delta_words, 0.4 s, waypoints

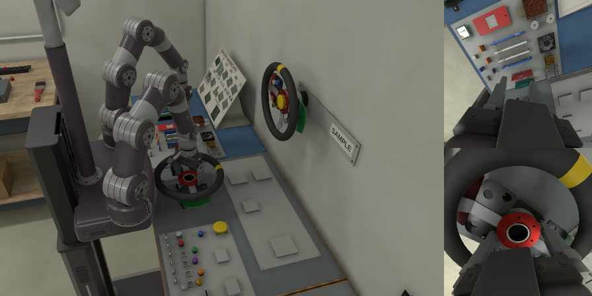R -110 991 1097, 0 100 1, 87 0 -49, 94. L -163 888 1418, 1 100 0, 97 -1 -24, 46. Base. Camera 1951, 1 61 79, 100 -2 0

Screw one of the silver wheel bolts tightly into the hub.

R right 2 up 32 near 6 tipaway 0 L right 0 tipaway 0 B500500500
